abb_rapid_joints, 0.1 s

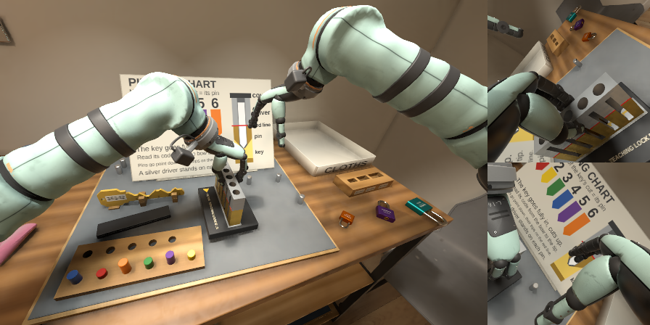R joints 114 74 -61 96 120 -93 62, 606 -184 197, -3 6 -100, 94 33 -1, 81, tips 13 -10 103, 18 89 104, 3 90 105. L joints 105 28 -49 76 117 -89 14, 568 -102 103, 0 -3 -100, -15 99 -3, 14, tips 11 -25 104, 19 -51 106, 5 -53 106. Torso joints 110. Base. Head -16 17. Camera 261 -26 373, 78 -26 -57, -26 -96 9
T_ROB_R: MoveAbsJ [114.0,73.8,-61.1,95.9,120.1,-93.1,61.7], vmax, fine, tool0;
T_ROB_R: g_MoveTo 80.6;
T_ROB_R: Set_thumb [12.7,-10.5,103.3];
T_ROB_R: Set_index [17.8,89.1,104.2];
T_ROB_R: Set_middle [3.4,89.7,105.2];
T_ROB_L: MoveAbsJ [104.6,27.7,-49.2,76.0,116.6,-89.1,13.9], vmax, fine, tool0;
T_ROB_L: g_MoveTo 14.1;
T_ROB_L: Set_thumb [11.0,-25.3,103.7];
T_ROB_L: Set_index [18.6,-51.2,105.7];
T_ROB_L: Set_middle [4.7,-52.8,105.7];
Set_torso [109.8];
Set_base [0.0,0.0,0.0];
Set_head [-15.7,16.6];

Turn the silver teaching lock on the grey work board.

T_ROB_R: MoveAbsJ [113.9,74.0,-61.1,96.5,120.0,-93.0,62.0], vmax, fine, tool0;
T_ROB_R: Set_thumb [12.6,-10.3,103.3];
T_ROB_R: Set_index [17.8,89.0,104.3];
T_ROB_R: Set_middle [3.4,89.6,105.3];
T_ROB_L: MoveAbsJ [106.2,27.9,-49.1,75.5,117.9,-90.3,14.7], vmax, fine, tool0;
T_ROB_L: g_MoveTo 0.0;
T_ROB_L: Set_thumb [17.2,-57.3,87.2];
T_ROB_L: Set_index [16.0,-25.5,92.3];
T_ROB_L: Set_middle [4.3,-40.4,99.7];
Set_torso [110.8];
Set_base [0.1,0.0,0.0];
